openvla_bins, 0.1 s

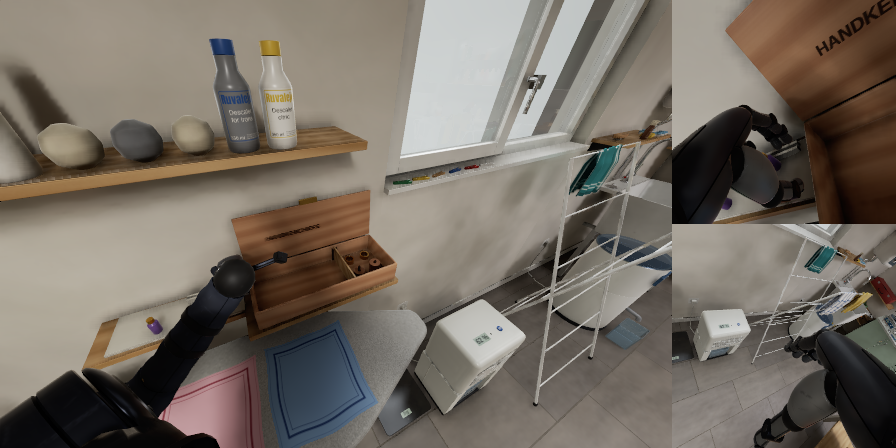R 584 146 33, 0 83 56, 44 -51 74, 96, tips 15 -12 123, 21 106 124, 4 106 125, -13 107 122, -28 104 102. L -264 164 633, -13 68 72, 56 65 -52, 45, tips 15 -17 125, 24 -76 126, 7 -77 126, -10 -40 66, -21 -39 59. Base. Head 26 34. Camera 1581, 0 -83 -56

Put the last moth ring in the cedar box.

128 128 128 128 128 128 255 128 128 128 128 128 128 128 128 128 128 128 128 128 128 128 119 131 126 126 121 121 118 128 128 128 128 128 128 128 128 128 128 128 128 128 128 128 128 128 128 128 128
